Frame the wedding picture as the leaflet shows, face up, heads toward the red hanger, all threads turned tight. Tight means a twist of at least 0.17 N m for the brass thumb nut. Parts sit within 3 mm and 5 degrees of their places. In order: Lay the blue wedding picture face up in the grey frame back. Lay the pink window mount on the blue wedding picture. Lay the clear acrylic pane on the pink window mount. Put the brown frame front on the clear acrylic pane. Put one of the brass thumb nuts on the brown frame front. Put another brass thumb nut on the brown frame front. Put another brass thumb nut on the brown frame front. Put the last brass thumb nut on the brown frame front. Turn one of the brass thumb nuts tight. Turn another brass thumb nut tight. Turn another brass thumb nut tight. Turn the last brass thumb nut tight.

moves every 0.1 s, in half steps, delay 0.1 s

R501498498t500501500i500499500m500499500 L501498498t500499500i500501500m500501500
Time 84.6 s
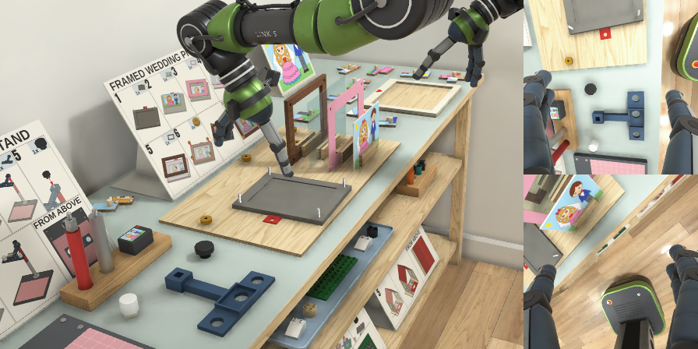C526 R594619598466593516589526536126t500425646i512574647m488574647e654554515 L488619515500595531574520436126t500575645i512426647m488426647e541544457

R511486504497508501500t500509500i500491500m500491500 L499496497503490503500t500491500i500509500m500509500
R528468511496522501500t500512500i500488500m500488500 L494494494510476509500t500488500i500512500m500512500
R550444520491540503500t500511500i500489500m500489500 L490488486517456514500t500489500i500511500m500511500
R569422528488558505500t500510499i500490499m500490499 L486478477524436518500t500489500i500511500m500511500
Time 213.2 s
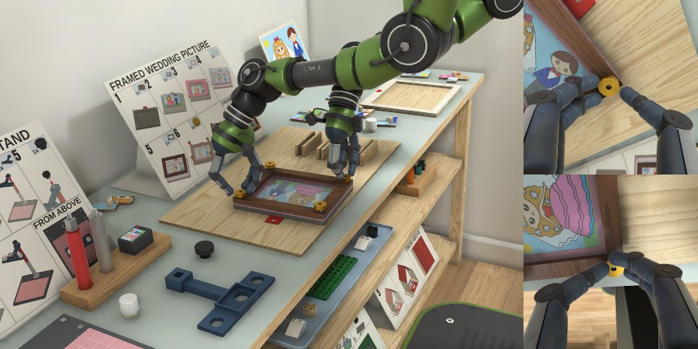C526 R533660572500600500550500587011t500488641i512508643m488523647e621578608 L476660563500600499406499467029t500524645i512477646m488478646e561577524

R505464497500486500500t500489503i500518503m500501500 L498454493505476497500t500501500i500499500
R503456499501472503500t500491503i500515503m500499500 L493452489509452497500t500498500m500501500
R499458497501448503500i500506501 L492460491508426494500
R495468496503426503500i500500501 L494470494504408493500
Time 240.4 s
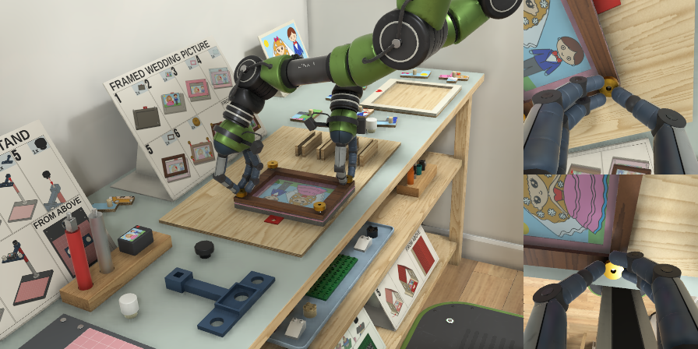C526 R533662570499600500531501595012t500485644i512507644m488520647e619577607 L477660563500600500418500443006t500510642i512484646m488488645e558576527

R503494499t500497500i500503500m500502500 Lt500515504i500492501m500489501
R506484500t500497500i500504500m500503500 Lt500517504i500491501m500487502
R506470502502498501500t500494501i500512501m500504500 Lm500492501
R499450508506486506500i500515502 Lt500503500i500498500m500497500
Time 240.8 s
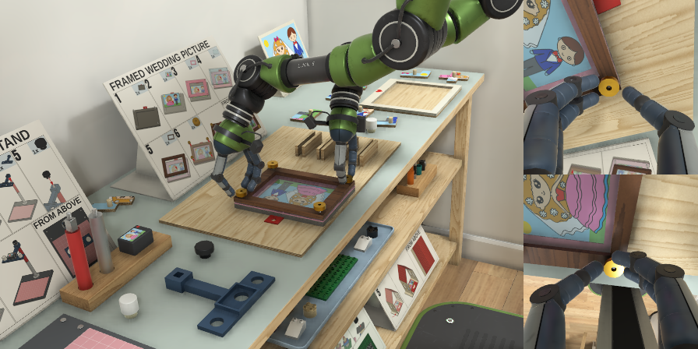C526 R534660570499600500531501595018t500482644i512511644m488523647e619578607 L477660563500600500418500443029t500524645i512477646m488478646e558576527

R488434517514470515500t500495501i500511502m500500499 L503498499
R471418531521448528500 L503496499
R459406543528432536500 L503494499t500499500
R451400556533424540500 L503482497
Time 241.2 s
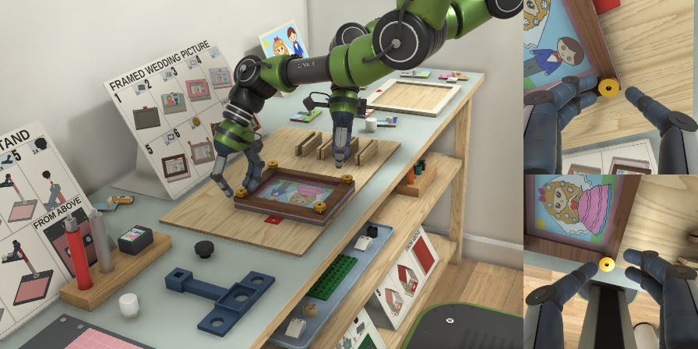C526 R530647575485599508507493600030t500476645i512523647m488523646e622578608 L477660563500600500418500443032t500525645i512476646m488476646e558576527

R445400566536422539500 L505468497502496501500
R446404575536420537500 L513464504511478504500
R448408584537420535500 L524468516524456510500
R454416592537416535500 L537476529537434514500
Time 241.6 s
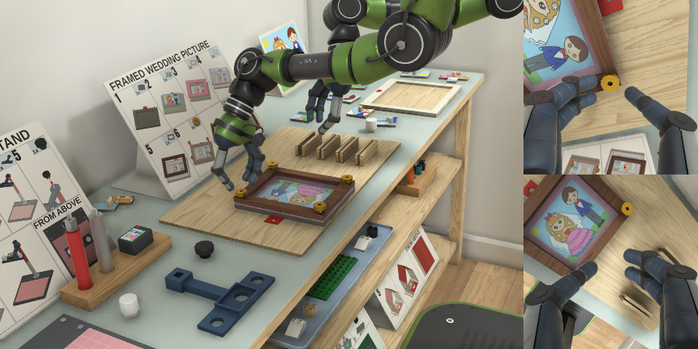C526 R520631587458590514467471590030t500476645i512523647m488523646e623578609 L478655564498600506424502435031t500525645i512476646m488476646e561577525

R459424600537414535500 L547482538546420515500
R468438605538410533500 L555486545550412514500
R479450605538410531500 L561488547553410513500
R490468604541408528500 L566492549551408510500
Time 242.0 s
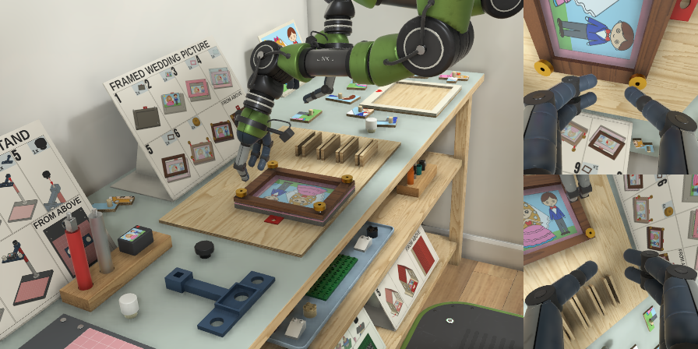C526 R513619604437577505437445556030t500476645i512523647m488523646e623578610 L486652572481594528461519410031t500525645i512476646m488476646e570578520

R501482601542408526500 L570494550552408508500
R510496598543408524500 L574496551551406504500
R518508594543408522500 L578496552552406502500
R527520593546408519500 L580496553551406498500
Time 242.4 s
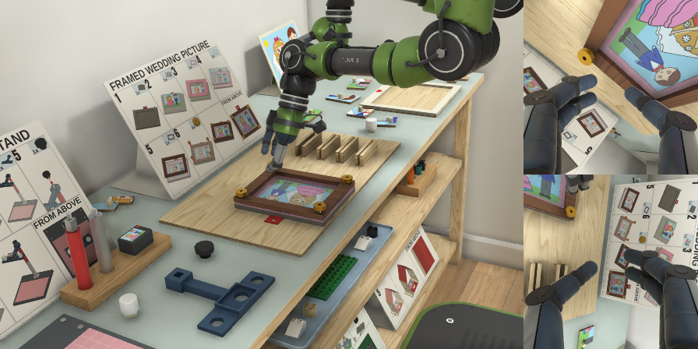C526 R513617618429569488430430511030t500476645i512523647m488523646e624578611 L496651579462584538503542409031t500525645i512476646m488476646e576578515

R533532593549408516500 L583496554550406495500
R538540590553410513500 L584498552549406491500
R543546589554410507500 L586498553548406488500
R543550587556410503500 L587498551545404483500
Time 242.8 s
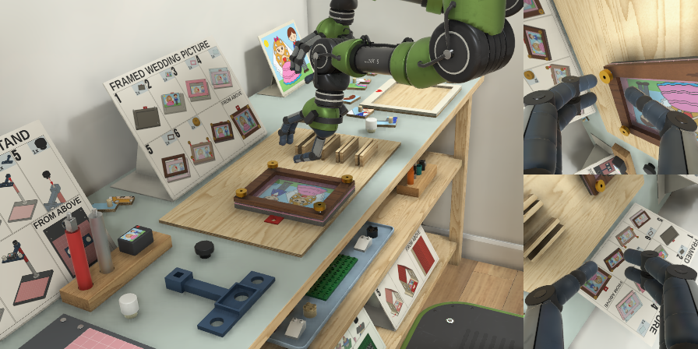C526 R519623635435569468449430451030t500476645i512523647m488523646e626578612 L511651589441574533551565445031t500525645i512476646m488476646e579578510

R544554586558412498500 L587496551544404481500
R545556584556412495500 L587494551543404478500
R543556581557412491500 L587494551541404476500
R543556577557412487500 L585494550539404471500
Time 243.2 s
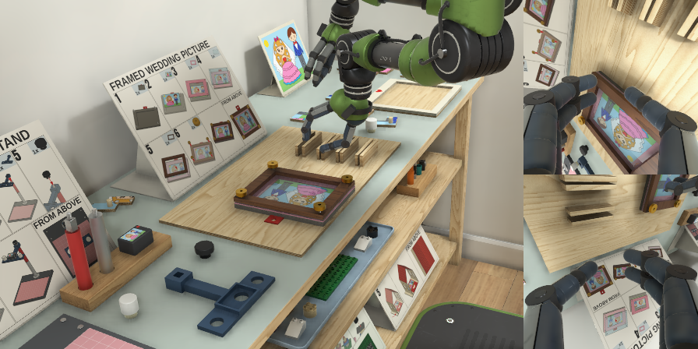C526 R527632649455582463483452414030t500476645i512523647m488523646e625578613 L525650597435575516575566497031t500525645i512476646m488476646e578578510

R540556572558412483500 L585494550538406468500
R537556567557414480500 L583494548536406465500
R534554564555414480500 L581494547535406463500
R532550558553418479500 L580496545534406460500
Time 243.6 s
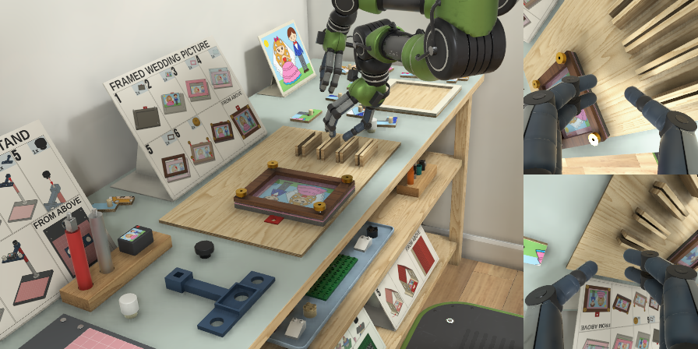C526 R533641660478594473521478405030t500476645i512523647m488523646e624578614 L537649604444583502574550545031t500525645i512476646m488476646e577578513

R528546551549424478500 L578496544532406458500
R523538541542438482500 L574496543531408455500
R518528529532452485500 L571498540530410453500
R512516516521470492500 L566500536526414452500
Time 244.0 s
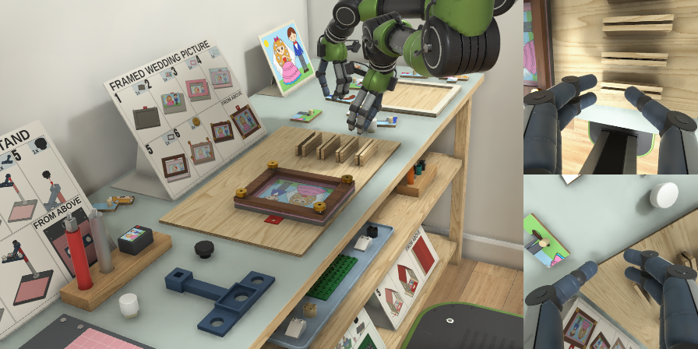C526 R538649669498600495560497420030t500476645i512523647m488523646e624578615 L551649612471595493542519588031t500525645i512476646m488476646e576578516

L559502532524420453500
L548502526519434460500
L536502520516450469500
L522500511510470482500
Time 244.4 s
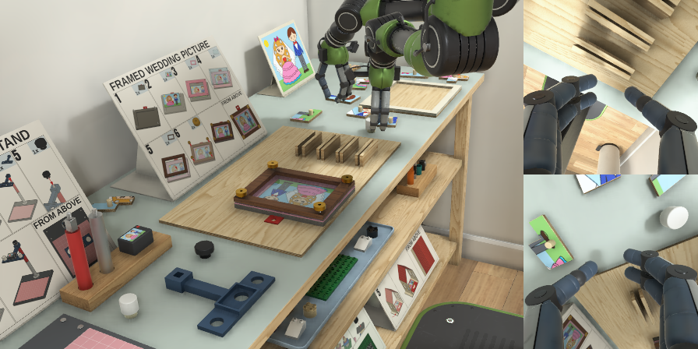C526 R539650670500600500565500424030t500476645i512523647m488523646e624578614 L560650617496600498506502600031t500525645i512476646m488476646e576578517

L511500506505484491500
hold
hold
L501498498
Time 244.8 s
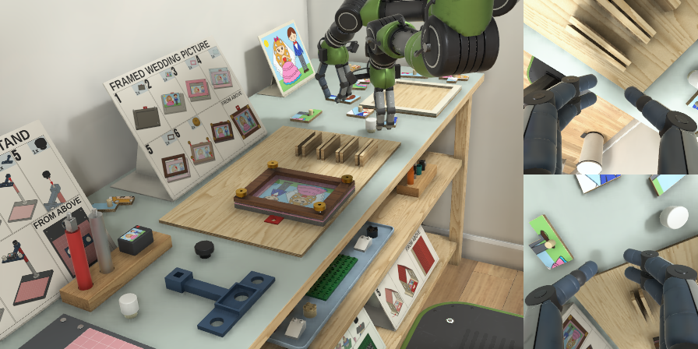C526 R539650670499600500565500424030t500476645i512523647m488523646e624578614 L562650618500600500499500600031t500525645i512476646m488476646e576578516

hold
R501496498 L501496498
R501490498e497492501 L501490498e500492500
R501486498e497486501 L501486498e500488500
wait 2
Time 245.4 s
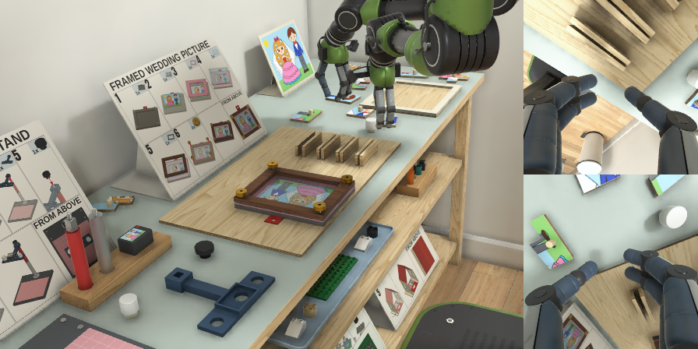C526 R539649670500600500565500424030t500476645i512523647m488523646e624577614 L562649618500600500499500600031t500525645i512476646m488476646e576577516

hold
hold
B500502500
B500509500
B500519500
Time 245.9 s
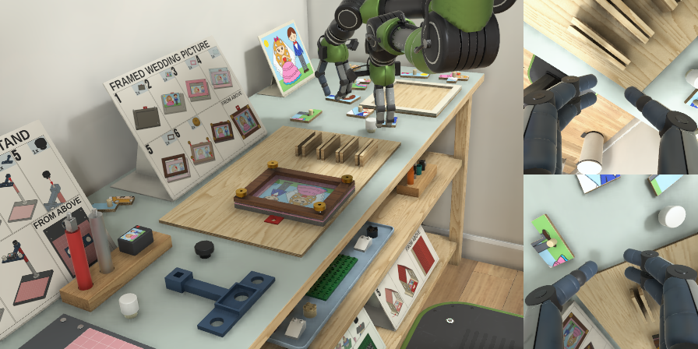C526 R539649670499600500565500424030t500476645i512523647m488523646e623576613 L562648617500600500499500600031t500525645i512476646m488476646e575577515

R499496496 B500530499
B500541499
B501550500
B501557500
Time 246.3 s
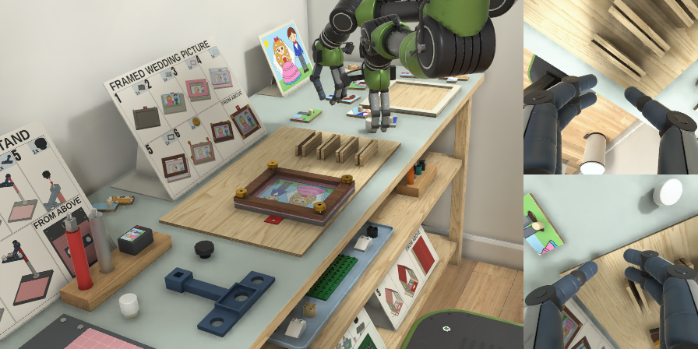C526 R532649658499600500565500424030t500476645i512523647m488523646e616576599 L555648606500600500499500600031t500525645i512476646m488476646e567577501

B501562499
B500567499
B500569500
B501570500
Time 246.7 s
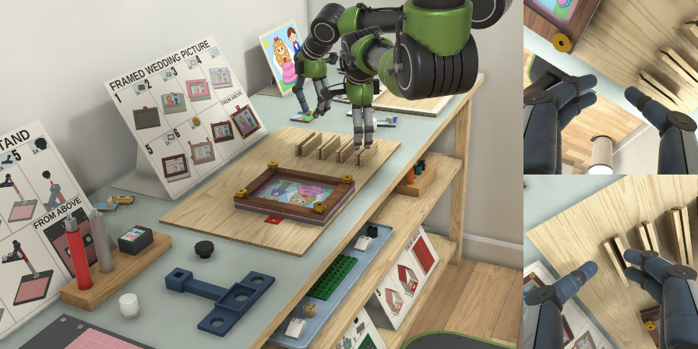C526 R519649635499600500564500424030t500476645i512523647m488523646e602576576 L541648582500600500499500600031t500525645i512476646m488476646e553577478

B501568499
B501565499
B500561500
B501555500
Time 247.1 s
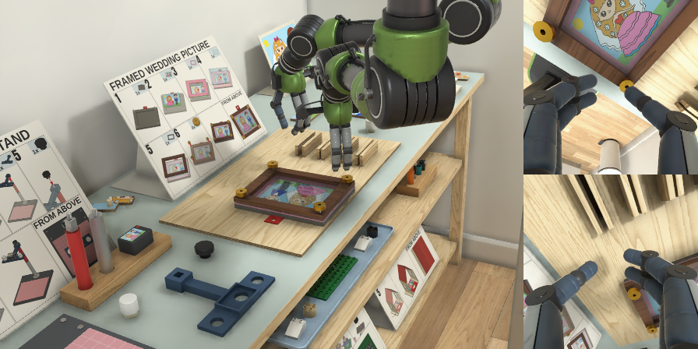C526 R504649611500600500564500423030t500476645i512523647m488523646e588576552 L527648558500600500500500600031t500525645i512476646m488476646e539577454

B501546499
B500537499
B500527500
B500516500
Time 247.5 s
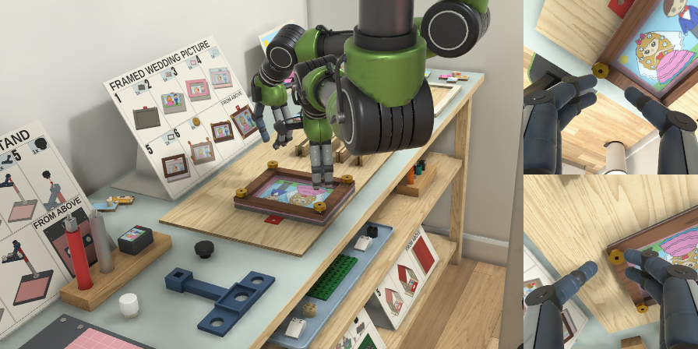C526 R495649595500600500564500423030t500476645i512523647m488523646e579576538 L517648542501600500500500600031t500525645i512476646m488476646e530577440

hold
hold
hold
hold
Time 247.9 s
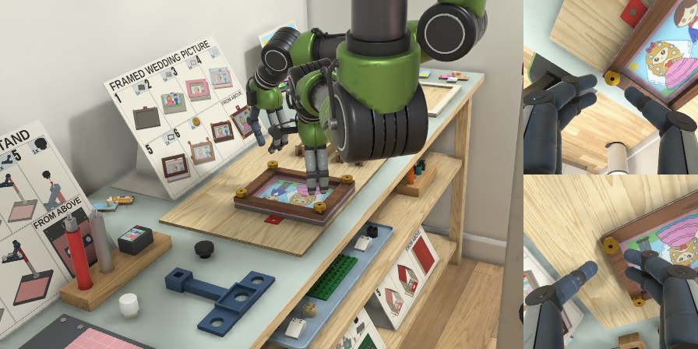C526 R494649593500600500564500423030t500476645i512523647m488523646e579576536 L516648540500600500500500600031t500525645i512476646m488476646e530577439

hold
hold
R501512498 L501512496
R504526501 L504528499
